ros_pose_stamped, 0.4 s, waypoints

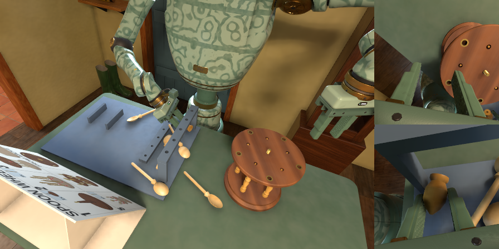R 300 9 26, -10 70 -71, 99 14 0, 31. L 375 405 246, -1 0 -100, 52 -85 0, 44. Camera 833 224 581, -68 -25 -69, -41 91 6
right_pose: {position: {x: 0.3001, y: 0.0087, z: 0.0258}, orientation: {x: -0.606, y: -0.699, z: -0.249, w: 0.288}}
right_gripper: {position: 0.0308}
left_pose: {position: {x: 0.3752, y: 0.4052, z: 0.2460}, orientation: {x: 0.963, y: 0.270, z: -0.004, w: 0.001}}
left_gripper: {position: 0.0439}

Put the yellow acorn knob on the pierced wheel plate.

right_pose: {position: {x: 0.3052, y: -0.0184, z: 0.0839}, orientation: {x: -0.668, y: -0.630, z: -0.219, w: 0.331}}
right_gripper: {position: 0.0000}
left_pose: {position: {x: 0.3739, y: 0.4034, z: 0.2474}, orientation: {x: 0.875, y: 0.484, z: -0.002, w: 0.001}}
